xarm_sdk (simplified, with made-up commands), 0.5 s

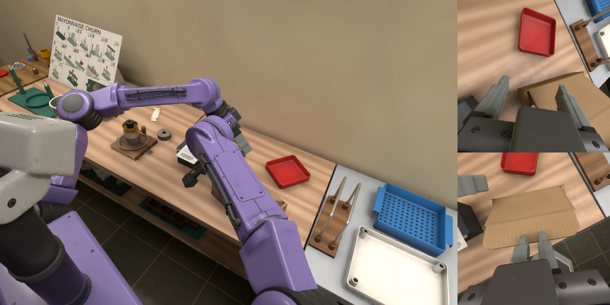R 465 -8 190, 46 -3 -89, -6 -100 0, 18. L 614 104 150, 35 -49 -80, -44 -84 31, 78. Base. Camera 95 -294 721, 55 48 -69, 70 -71 6
right.set_servo_cartesian([465.4, -8.3, 189.7, -179.9, -27.2, -3.6])
right.set_gripper_position(161)
left.set_servo_cartesian([614.2, 103.8, 150.3, 158.6, -30.8, -16.5])
left.set_gripper_position(706)
base.move(0.0, 0.0, 0.0)

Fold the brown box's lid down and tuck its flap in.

right.set_servo_cartesian([466.7, -8.2, 188.2, -179.8, -27.2, -3.6])
left.set_servo_cartesian([617.6, 2.8, 122.1, 144.7, -19.3, -24.8])
